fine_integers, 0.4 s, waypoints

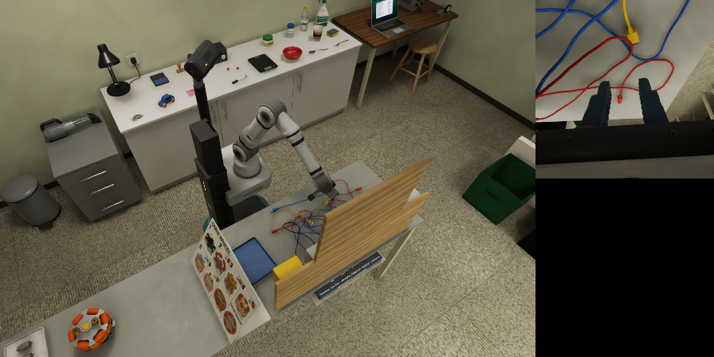R 299 -437 130, 45 7 -89, -12 99 2, 31. Base. Camera -477 -1093 1481, 33 53 -78, 85 -53 -1
29911,-43735,13034,-1508,26645,697,3071,0,0,0

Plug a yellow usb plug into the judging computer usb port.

29601,-42532,7100,-4362,26104,1275,3071,-2,-3,-2
